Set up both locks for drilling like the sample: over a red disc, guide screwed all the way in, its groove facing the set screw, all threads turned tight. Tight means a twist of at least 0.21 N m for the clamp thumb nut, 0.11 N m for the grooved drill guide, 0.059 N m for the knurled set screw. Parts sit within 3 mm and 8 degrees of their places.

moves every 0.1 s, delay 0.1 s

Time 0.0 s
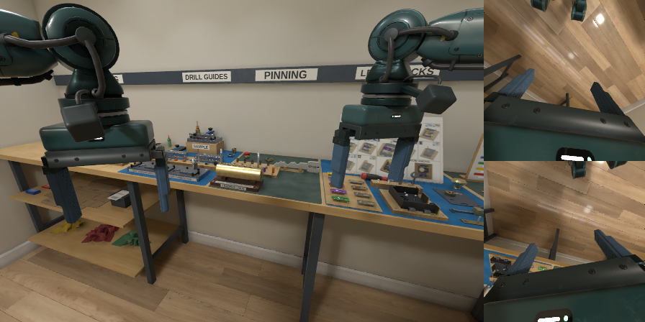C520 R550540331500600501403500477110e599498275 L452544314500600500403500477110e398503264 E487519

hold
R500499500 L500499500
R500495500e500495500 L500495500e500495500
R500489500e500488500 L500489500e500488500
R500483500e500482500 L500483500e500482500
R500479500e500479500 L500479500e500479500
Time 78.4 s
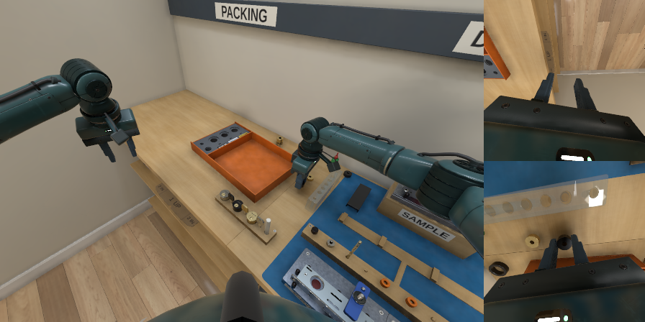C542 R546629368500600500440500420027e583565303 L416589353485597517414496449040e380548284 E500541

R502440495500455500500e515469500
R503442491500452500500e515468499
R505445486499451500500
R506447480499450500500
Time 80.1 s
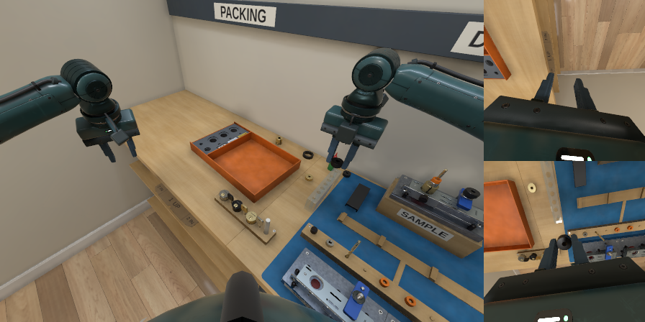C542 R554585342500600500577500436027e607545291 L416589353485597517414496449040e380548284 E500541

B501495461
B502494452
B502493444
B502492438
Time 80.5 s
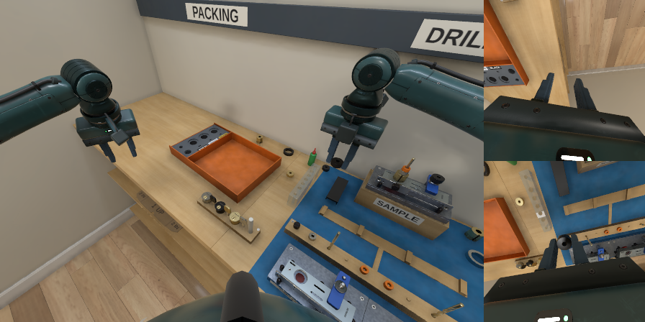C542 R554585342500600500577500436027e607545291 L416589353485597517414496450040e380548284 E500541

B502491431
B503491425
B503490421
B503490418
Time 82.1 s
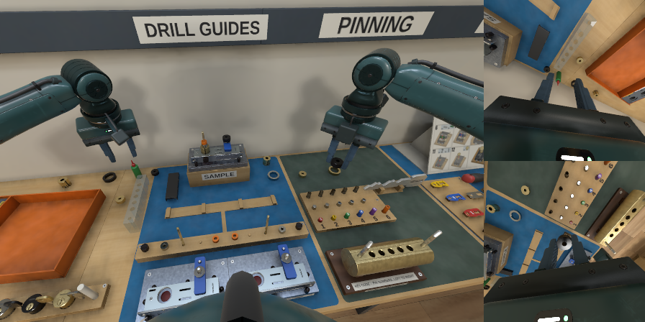C542 R554585342500600500577500436027e607545291 L416589353485597517414496449040e380548284 E500541

B500498484
hold
hold
hold
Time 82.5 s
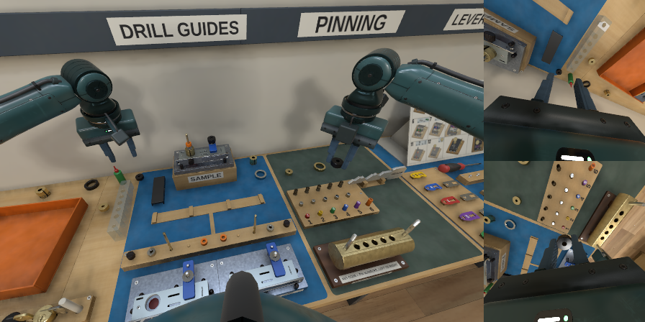C542 R554585342500600500577500436027e607545291 L416589353485597517414496449040e380548284 E500541

hold
hold
L496510509501499500500
L490521518501498500500
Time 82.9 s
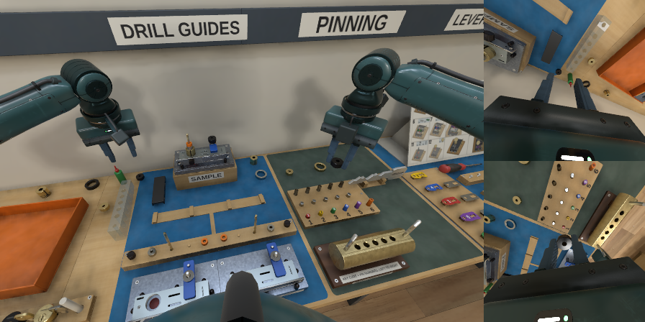C542 R554585342500600500577500436027e607545291 L416589353485597517414496449040e380548284 E500541

L485532527502497500500
L483538533503496500500
L482543535503495500500
L483544533504495501500
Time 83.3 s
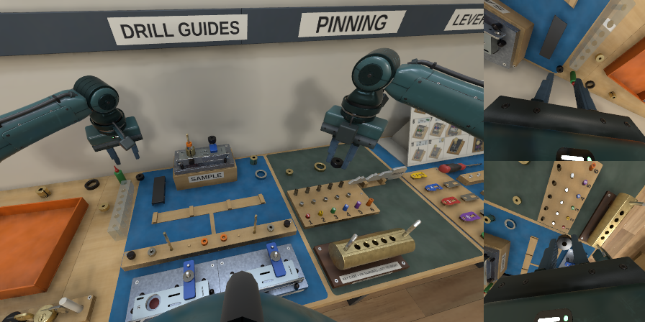C542 R554585342500600500577500436027e607545291 L411601363485597519416497446040e383553287 E500541

L486546528504495501500
L489547523504496500500
L493540514503497500500e512513506
L496529507
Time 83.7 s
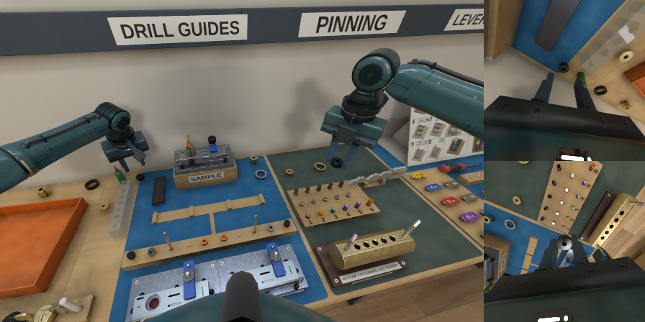C542 R554585342500600500577500436027e607545291 L404620375483596522420499440040e391561292 E500541

L499515502
L500506500
hold
hold
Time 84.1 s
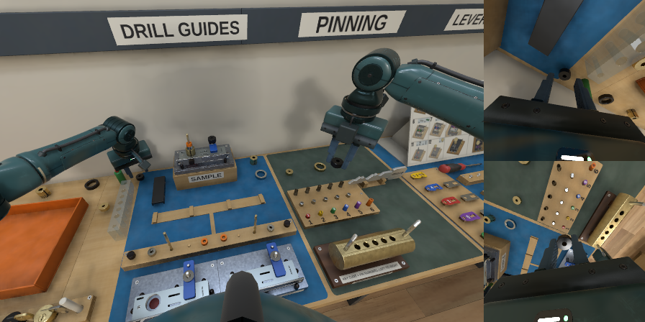C542 R554585342500600500577500436027e607545291 L403628377482596523421500439040e393563293 E500541

R495500494500491500500 L498509503
R490500489500480500500 L495518505
R486500485500470500500 L495521506
R485500483500464500500 L495518505
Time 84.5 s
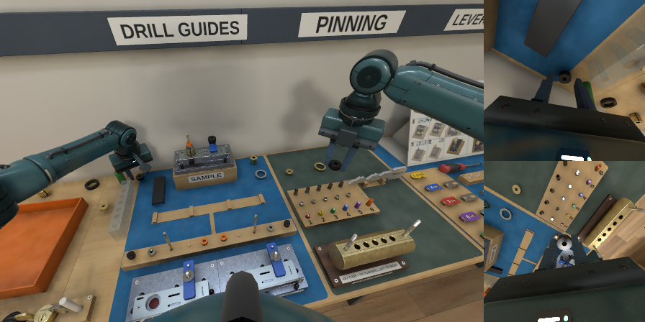C542 R552585339500600501587500451027e607545291 L402633378482596523421500439040e394565294 E500541

R485500482500462501500 L498511503
R485500483500464501500
R487500485500473500500
R489500487500483500500
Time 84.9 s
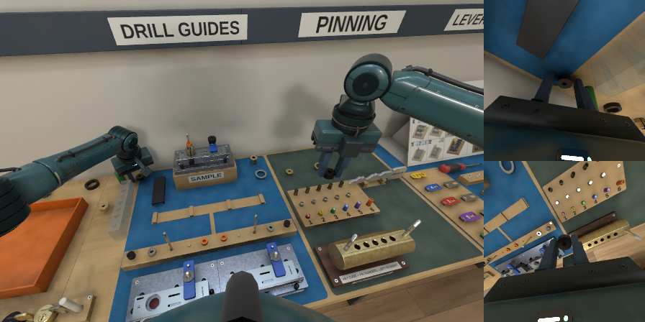C542 R546585332500600501600500501027e607546291 L401637379482596523421500439040e397567295 E500541

R493499493499492500500
hold
R500500500
R501500500500500500500
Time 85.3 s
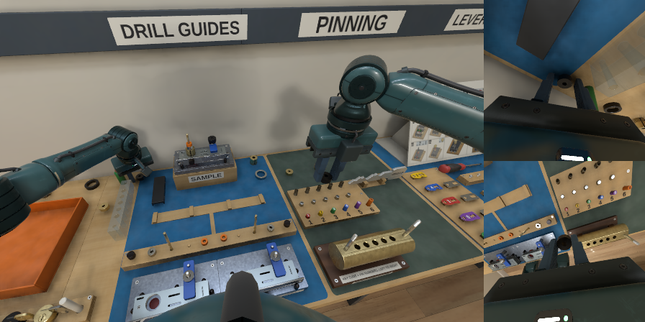C542 R543585330500600500599500512027e606546292 L401637379482596523421500439040e397567295 E500541

hold
R500500500
L500500500500500500477
hold
hold
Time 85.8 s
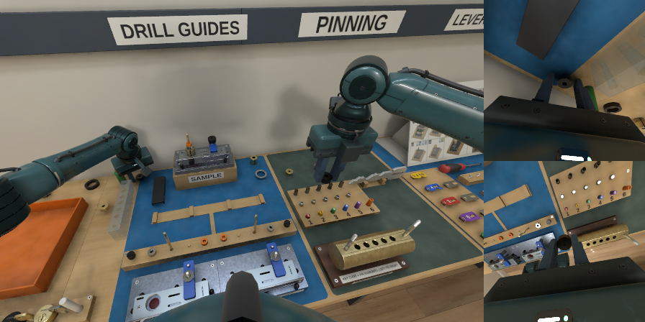C542 R543585330500600500599500512027e606546292 L401637379482596523421500439034e397567295 E500541

hold
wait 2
L500498500
L500484499500502500500
L501467499500504500500
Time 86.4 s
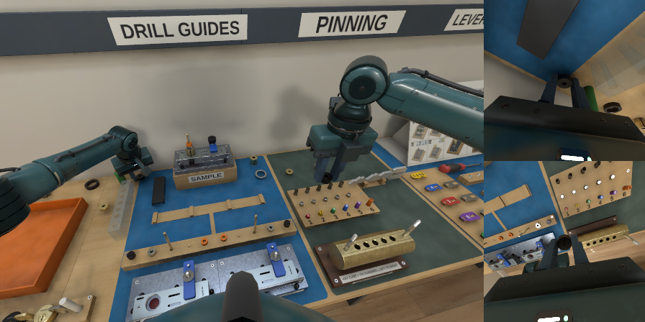C542 R543585329500600500599500512027e606546292 L401637379482596523421500439027e397567295 E500541

L504450497499507499500
L509443494498510499500e484475495
Re501496499 L515441489498512500500e484474494
L521443484498514500500e486478493
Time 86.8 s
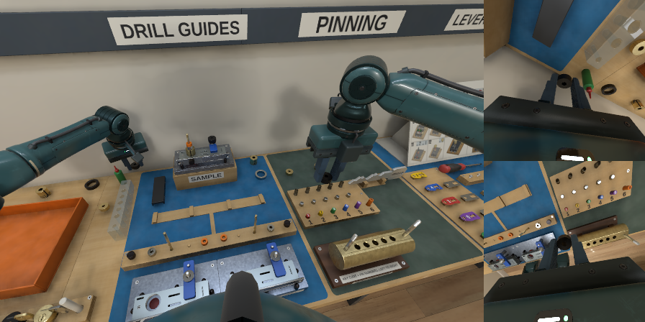C542 R543585329500600500599500512027e606546292 L403618378485596524415500447027e391559293 E500541

L529449477498514499500e487481492
L535457472499514499500
L542467467499514499500
L546475464499514499500
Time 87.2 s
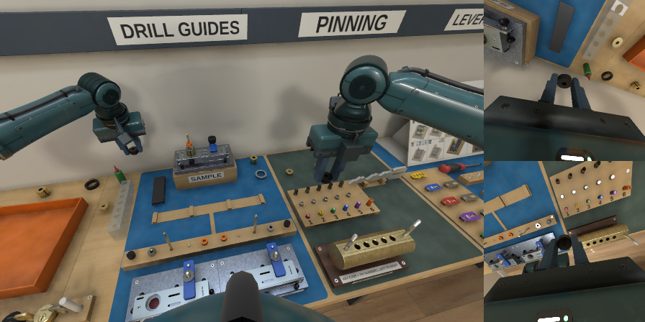C542 R543585330500600500599500512027e606545292 L414597369490596525406500465027e385551289 E500541

L548483462499513500500
L547490463499511500500
L540496469499508499500
L530500477499505499500e504498504
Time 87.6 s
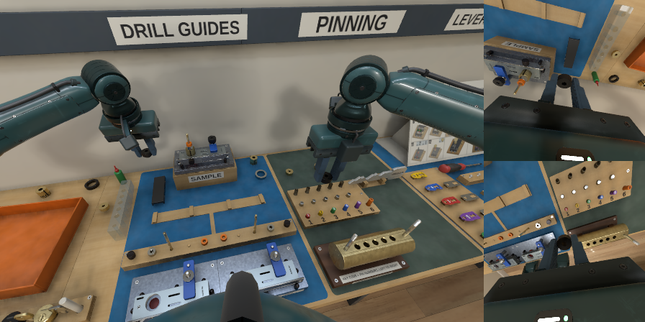C542 R543585330500600500599500512027e606545292 L434588354495596526402500482027e384549288 E500541

L516501488
hold
L501500500
hold
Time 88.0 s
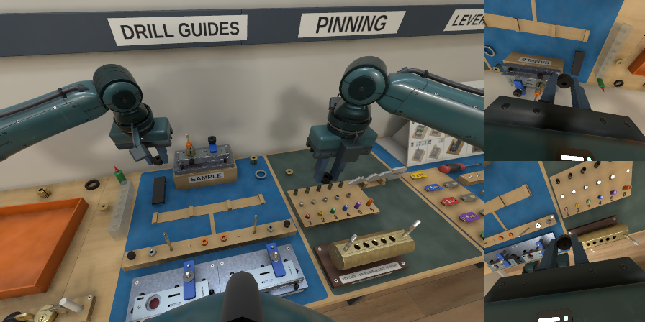C542 R543585330500600500599500512027e606545292 L442589348497597526401500487027e385549289 E500541

B499500501
B493499511
B482498528
R499499499501500500500 B470496545
B463494556
